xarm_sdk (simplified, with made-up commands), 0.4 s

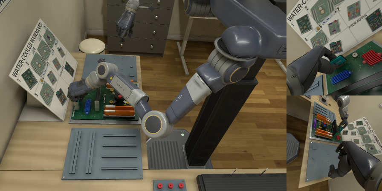R 383 -305 162, 0 0 -100, 50 87 0, 32, tips 15 15 109, 16 80 109, 6 44 74, -10 40 66, -21 39 60. L 600 39 52, 11 -3 -99, -99 1 -11, 1, tips 15 -39 123, 24 -55 125, 7 -55 125, -10 -43 56, -22 -42 51. Base. Camera 424 746 825, -12 -69 -72, -99 6 10
right.set_servo_cartesian([383.4, -305.5, 162.0, 179.9, 0.0, 150.2])
right.set_gripper_position(281)
right.move_thumb(15.3, 14.9, 108.5)
right.move_index(15.7, 79.6, 108.9)
right.move_middle(6.5, 43.7, 73.9)
right.move_ring(-9.8, 40.1, 65.8)
right.move_little(-21.0, 39.4, 59.9)
left.set_servo_cartesian([600.1, 39.1, 51.7, -173.9, -1.5, -90.6])
left.set_gripper_position(7)
left.move_thumb(14.8, -38.9, 123.0)
left.move_index(23.6, -54.5, 125.0)
left.move_middle(6.7, -54.8, 124.9)
left.move_ring(-10.0, -43.4, 55.7)
left.move_little(-21.6, -41.8, 51.1)
base.move(0.0, 0.0, 0.0)

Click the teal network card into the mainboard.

right.set_servo_cartesian([383.2, -305.5, 162.1, 180.0, 0.0, 150.2])
right.set_gripper_position(283)
right.move_thumb(15.3, 14.7, 108.6)
right.move_index(15.7, 79.8, 108.9)
right.move_middle(6.5, 43.7, 74.0)
right.move_ring(-10.0, 40.2, 65.8)
right.move_little(-20.7, 39.4, 60.0)
left.set_servo_cartesian([597.6, 39.5, 33.4, -173.3, -2.0, -90.7])
left.set_gripper_position(0)
left.move_thumb(24.7, -88.0, 86.0)
left.move_index(17.6, -27.6, 109.0)
left.move_middle(3.9, -27.6, 106.7)
left.move_ring(-10.2, -43.7, 55.4)
left.move_little(-21.2, -41.8, 51.1)
base.move(0.1, 0.1, 0.0)
